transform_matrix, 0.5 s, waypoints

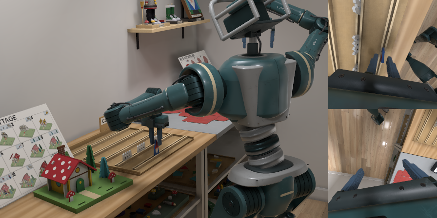R 361 -328 1257, 0 0 -100, 58 82 0, 110. L 442 170 878, 0 -1 -100, -88 -48 0, 25. Base. Camera -1140 1046 1510, 83 -49 -26, -51 -86 -3
right matrix: -0.818 0.576 0.005 0.361 0.576 0.818 -0.005 -0.328 -0.007 -0.001 -1.000 1.257; gripper: 0.110
left matrix: 0.484 -0.875 -0.001 0.442 -0.875 -0.484 -0.006 0.170 0.004 0.004 -1.000 0.878; gripper: 0.025
base: 0.000 0.000 0.000

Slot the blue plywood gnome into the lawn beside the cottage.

left matrix: 0.485 -0.875 0.007 0.442 -0.874 -0.485 -0.008 0.170 0.011 -0.002 -1.000 0.862
